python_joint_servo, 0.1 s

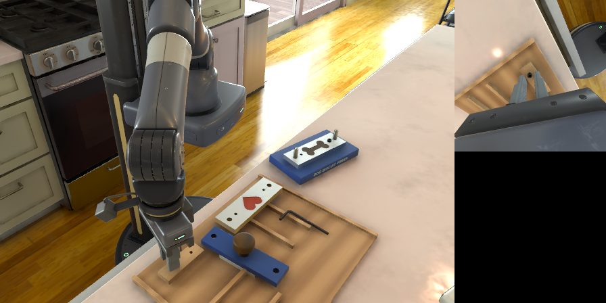R joints 63 59 49 0 73 -122, 336 -538 49, 0 1 -100, -86 51 0, 18. Torso joints 529. Base. Camera 630 -897 609, -37 72 -59, 89 46 0
arm.servo_j([1.099, 1.022, 0.861, 0.007, 1.265, -2.133])
arm.gripper.move(0.018)
torso.move(0.529)
base.move(0.000, 0.000, 0.000)

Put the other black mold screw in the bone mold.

arm.servo_j([1.097, 1.025, 0.877, 0.007, 1.239, -2.132])
